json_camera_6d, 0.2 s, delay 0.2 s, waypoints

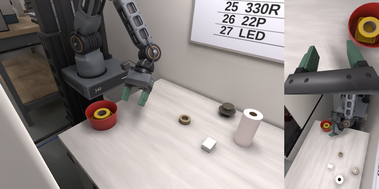R -33 20 650, -32 94 -12, -86 -24 45, 64. Camera 483, -3 -83 -56
{"arm": {"position": [-0.033, 0.020, 0.650], "rotation": [-0.390, -0.252, -0.886, -0.862, -0.239, 0.447], "gripper": 0.064}}

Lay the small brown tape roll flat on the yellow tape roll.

{"arm": {"position": [0.069, 0.022, 0.656], "rotation": [-0.209, -0.286, -0.935, -0.965, -0.096, 0.245], "gripper": 0.064}}
